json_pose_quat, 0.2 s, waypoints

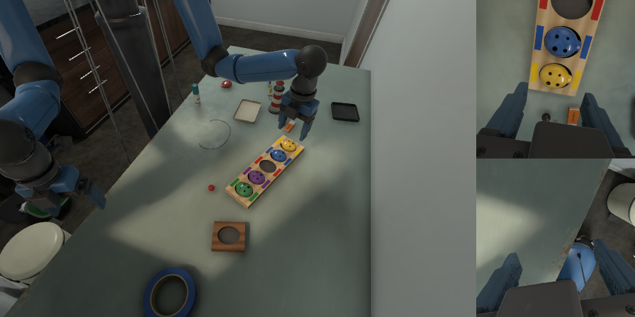R 577 -65 104, 0 0 -100, 0 -100 0, 94. L 406 527 97, 0 0 -100, -78 -63 0, 69. Base. Camera 887 267 598, -61 11 -78, 17 99 0
{"right": {"position": [0.577, -0.065, 0.104], "rotation": [0.000, 1.000, 0.000, 0.000], "gripper": 0.094}, "left": {"position": [0.406, 0.527, 0.097], "rotation": [0.000, 0.902, -0.433, 0.000], "gripper": 0.069}, "base": [0.000, 0.000, 0.000]}

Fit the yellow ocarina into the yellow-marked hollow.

{"done": true}
